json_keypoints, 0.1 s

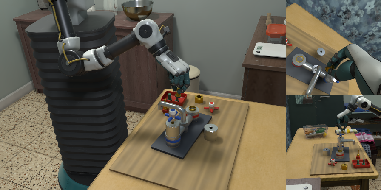R 470 -379 199, -1 0 -100, 92 -40 -1, 2, tips 15 37 124, 25 53 126, 6 56 125, -10 42 60, -22 40 54. Base. Camera 512 -1253 682, -16 85 -50, 99 15 -7
{"arm": {"points": [471.5, -378.9, 318.5, 459.8, -374.6, 198.7, 480.3, -383.5, 198.4], "thumb": [14.6, 37.3, 124.5], "index": [24.7, 52.9, 125.7], "middle": [5.8, 56.3, 125.0], "ring": [-9.7, 41.7, 60.3], "little": [-21.7, 40.3, 54.3]}, "base": [0.0, 0.0, 0.000]}

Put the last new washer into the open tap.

{"arm": {"points": [499.5, -335.2, 300.8, 488.8, -333.8, 180.9, 508.2, -338.8, 180.7], "thumb": [16.0, 42.8, 123.0], "index": [23.6, 49.8, 124.6], "middle": [5.8, 53.5, 123.7], "ring": [-9.8, 41.5, 59.6], "little": [-21.5, 40.3, 54.3]}, "base": [-0.1, -0.2, 0.000]}
